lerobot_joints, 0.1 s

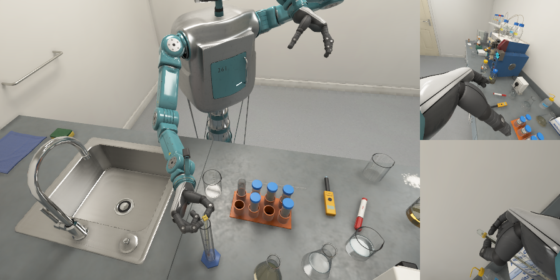R joints 46 30 -7 60 -23 -9 145, 734 -478 281, 93 35 12, 36 -93 0, 5, tips 18 31 106, 19 59 108, 6 44 67. L joints 124 35 -81 119 -111 91 -29, 488 66 460, 49 -61 -62, -70 -70 14, 96, tips 15 12 123, 21 -106 124, 4 -106 125. Torso joints 354. Camera 963 -568 799, -63 32 -71, 51 86 -7
{"right_j1.pos": 46.0, "right_j2.pos": 30.5, "right_j3.pos": -7.3, "right_j4.pos": 60.1, "right_j5.pos": -23.4, "right_j6.pos": -9.0, "right_j7.pos": 144.9, "right_grip.pos": 6, "right_thumb_x.pos": 17.8, "right_thumb_y.pos": 31.1, "right_thumb_z.pos": 106.2, "right_index_x.pos": 18.5, "right_index_y.pos": 58.8, "right_index_z.pos": 107.9, "right_middle_x.pos": 6.5, "right_middle_y.pos": 44.4, "right_middle_z.pos": 67.4, "left_j1.pos": 123.7, "left_j2.pos": 34.7, "left_j3.pos": -81.1, "left_j4.pos": 119.1, "left_j5.pos": -111.2, "left_j6.pos": 90.9, "left_j7.pos": -29.5, "left_grip.pos": 100, "left_thumb_x.pos": 15.1, "left_thumb_y.pos": 11.9, "left_thumb_z.pos": 123.1, "left_index_x.pos": 21.2, "left_index_y.pos": -105.6, "left_index_z.pos": 124.3, "left_middle_x.pos": 4.1, "left_middle_y.pos": -106.1, "left_middle_z.pos": 125.3, "t1.pos": 354.1}

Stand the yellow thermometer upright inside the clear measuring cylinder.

{"right_j1.pos": 46.0, "right_j2.pos": 30.5, "right_j3.pos": -7.2, "right_j4.pos": 60.1, "right_j5.pos": -23.4, "right_j6.pos": -9.0, "right_j7.pos": 144.9, "right_grip.pos": 10, "right_thumb_x.pos": 17.8, "right_thumb_y.pos": 29.1, "right_thumb_z.pos": 106.2, "right_index_x.pos": 17.7, "right_index_y.pos": 64.7, "right_index_z.pos": 107.9, "right_middle_x.pos": 6.5, "right_middle_y.pos": 43.4, "right_middle_z.pos": 72.4, "left_j1.pos": 123.7, "left_j2.pos": 34.7, "left_j3.pos": -81.1, "left_j4.pos": 119.1, "left_j5.pos": -111.2, "left_j6.pos": 90.9, "left_j7.pos": -29.5, "left_grip.pos": 100, "left_thumb_x.pos": 15.1, "left_thumb_y.pos": 11.9, "left_thumb_z.pos": 123.1, "left_index_x.pos": 21.2, "left_index_y.pos": -105.6, "left_index_z.pos": 124.3, "left_middle_x.pos": 4.1, "left_middle_y.pos": -106.1, "left_middle_z.pos": 125.3, "t1.pos": 354.1}
